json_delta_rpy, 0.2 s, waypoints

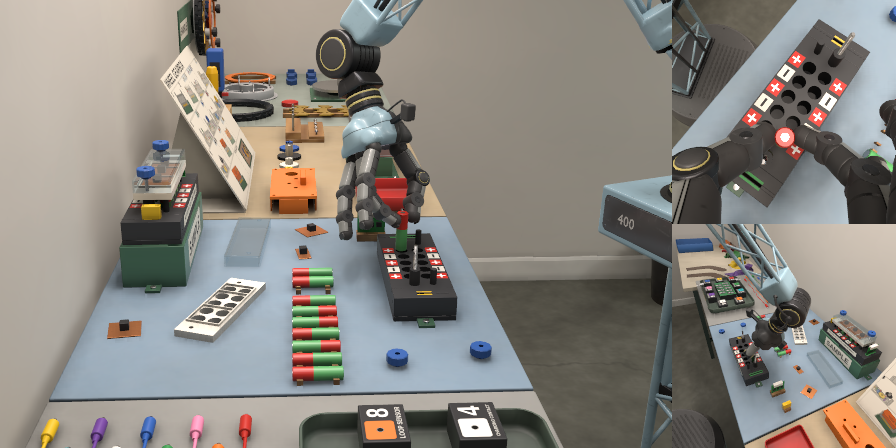R 447 -269 104, -11 54 -83, 98 22 2, 14, tips 0 -19 176, 30 95 176, 0 18 178, -30 95 176. Camera 1043 862 558, -37 -86 -35, -92 39 0

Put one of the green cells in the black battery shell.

{"arm": {"position": {"x": -0.5, "y": -0.7, "z": -6.0}, "rotation": {"roll": 1.3, "pitch": 0.0, "yaw": 0.0}, "grip": 0.00, "thumb": {"thumb_x": 0.0, "thumb_y": 5.8, "thumb_z": -2.0}, "index": {"index_x": 0.0, "index_y": 0.5, "index_z": -0.4}, "middle": {"middle_x": 0.0, "middle_y": -8.9, "middle_z": -3.4}, "ring": {"ring_x": 0.0, "ring_y": 0.5, "ring_z": -0.4}}}
